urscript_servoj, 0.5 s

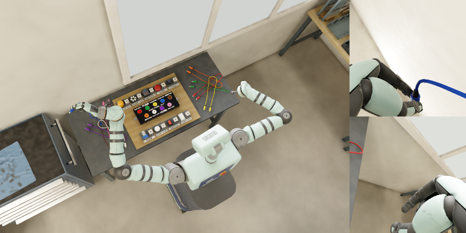R joints 117 121 -108 130 -149 103 -145, 358 -500 1061, -17 -19 -97, 77 -64 0, 11, tips 13 23 104, 13 55 105, 5 37 63. L joints 133 87 -99 86 40 -98 95, 535 541 1486, 39 87 -29, -22 -22 -95, 1, tips 13 -30 104, 14 -49 106, 5 -38 53. Torso joints 245. Base. Camera -54 407 2694, 26 -22 -94, -47 -88 7
servoj([2.0480, 2.1128, -1.8902, 2.2674, -2.6082, 1.8041, -2.5376]) # right
rq_move(221) # right
set_thumb([0.013, 0.023, 0.104]) # right
set_index([0.013, 0.055, 0.105]) # right
set_middle([0.005, 0.037, 0.063]) # right
servoj([2.3262, 1.5208, -1.7235, 1.4959, 0.6958, -1.7092, 1.6624]) # left
rq_move(252) # left
set_thumb([0.013, -0.030, 0.104]) # left
set_index([0.014, -0.049, 0.106]) # left
set_middle([0.005, -0.038, 0.053]) # left
set_torso([0.245])
set_base([0.000, 0.000, 0.0000])

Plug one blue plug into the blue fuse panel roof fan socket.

rq_move(222) # right
set_index([0.013, 0.056, 0.106]) # right
rq_move(255) # left
set_thumb([0.016, -0.052, 0.094]) # left
set_index([0.018, -0.025, 0.095]) # left
set_middle([0.005, -0.038, 0.052]) # left
